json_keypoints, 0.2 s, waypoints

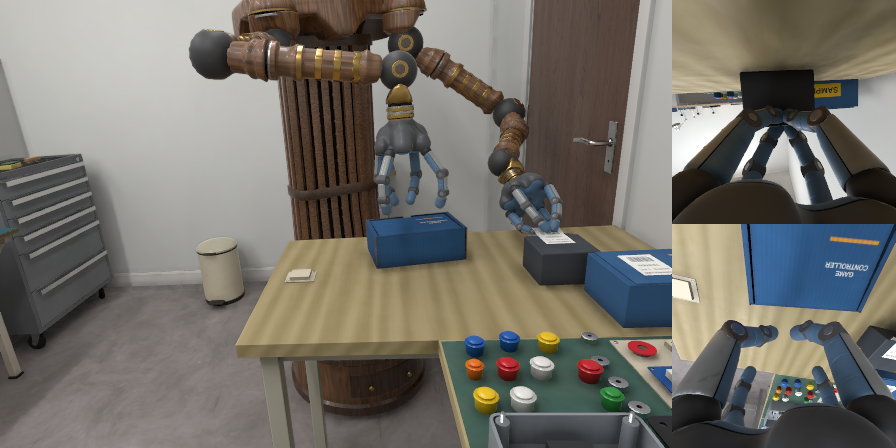R 686 -158 179, 7 -2 -100, 86 50 5, 90, tips 0 -25 179, 25 0 179, 0 84 179, -84 0 179. L 824 147 80, 85 -32 -41, 1 80 -60, 1, tips 0 9 178, 10 -1 179, -1 -12 177, -11 -1 178. Base. Camera 1510 -674 440, -88 36 -31, 40 91 -8
{"right": {"points": [678.4, -155.6, 299.1, 638.7, -185.2, 176.7, 733.6, -130.0, 182.0], "thumb": [0.0, -25.1, 179.1], "index": [25.2, 0.3, 179.1], "middle": [0.1, 84.4, 178.9], "ring": [-84.2, 0.4, 178.8]}, "left": {"points": [721.2, 185.0, 130.0, 823.8, 155.6, 74.1, 823.6, 138.4, 86.9], "thumb": [0.0, 8.9, 177.8], "index": [9.5, -1.5, 178.7], "middle": [-1.4, -12.1, 177.4], "ring": [-10.8, -1.5, 178.4]}, "base": [0.0, 0.0, 0.000]}

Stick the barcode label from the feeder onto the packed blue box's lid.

{"right": {"points": [678.5, -155.5, 299.2, 638.8, -185.0, 176.8, 733.7, -129.8, 182.1], "thumb": [0.0, -24.9, 178.4], "index": [24.6, 0.3, 179.1], "middle": [0.1, 83.9, 178.9], "ring": [-83.7, 0.4, 178.7]}, "left": {"points": [720.1, 184.8, 128.3, 822.2, 154.8, 71.9, 822.1, 138.7, 83.8], "thumb": [0.0, -16.1, 159.8], "index": [-28.4, -0.3, 147.7], "middle": [-0.3, 22.8, 150.3], "ring": [27.2, -0.4, 148.4]}, "base": [0.2, 0.0, 0.000]}
